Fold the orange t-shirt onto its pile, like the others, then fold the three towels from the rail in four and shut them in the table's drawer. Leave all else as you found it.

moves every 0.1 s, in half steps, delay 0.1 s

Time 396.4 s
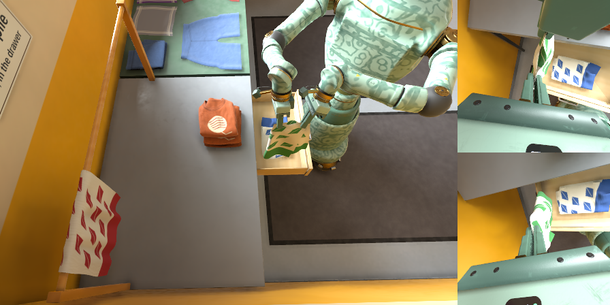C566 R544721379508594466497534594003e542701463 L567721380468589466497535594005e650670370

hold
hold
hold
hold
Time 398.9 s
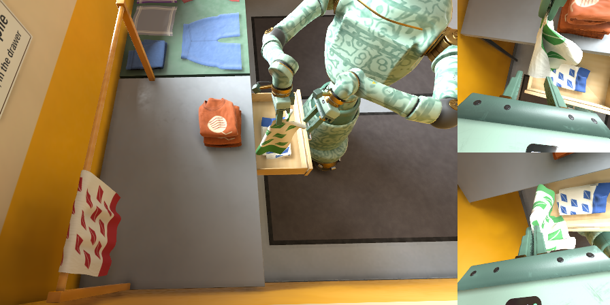C566 R542713380503594467497534594003e541695463 L572723380447581476497526596045e665677362

R493458512503504508500 L514516508507506525500
R492454514503504508500 L513520510508508527504
R491452516503502508500 L512520512508508527500
R492452514501502507500 L510518511508506527500
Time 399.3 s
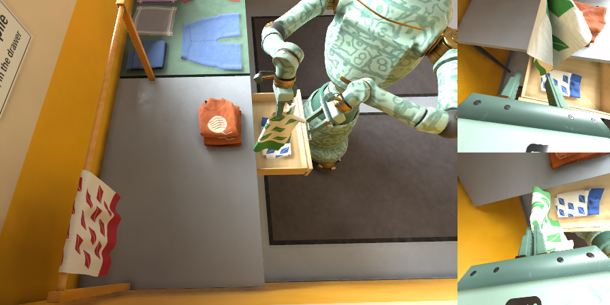C566 R540704382498595468497532595003e540687463 L575726382432572483497521598049e676687359

R492454514501504507500e499462497 L506516511508506527500
R492456514503502508500 L502516510508506527500
R493458510504502506500 L500512509509504530500
R493460510504502506500 L500512509509502530500
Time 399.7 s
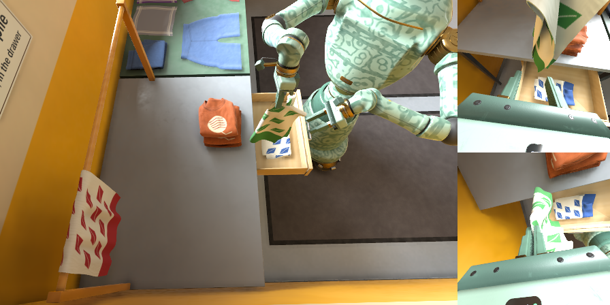C566 R538694385492595470498530595003e539680463 L575728384418557490497514599049e685698359

R493460510502502505500 L500512509508502527500
R493460512502502505500 L499510508508504527500
R493464510502502505500 L499508508508504526500
R496466509502500505500 L499510506507502525500
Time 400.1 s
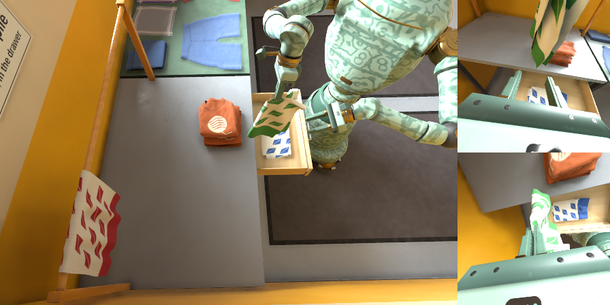C566 R537684387487595472498528596003e540672463 L575730386408538495497506600049e692709362

R496468509502500505500 L498508505507500523500
R494472508502502505500 L498506505506502520500
R495476507 L497506507505502518500
R498478505501500503500 L498506505505500518500
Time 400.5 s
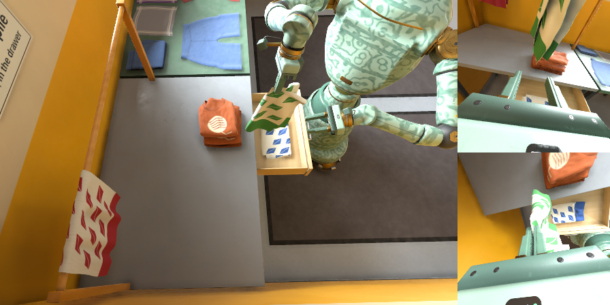C566 R536678388484595474498526596003e540666463 L574731387403525497497501600049e696718366

R500484504501500503500 L498504504503500512500
L499502502
hold
hold
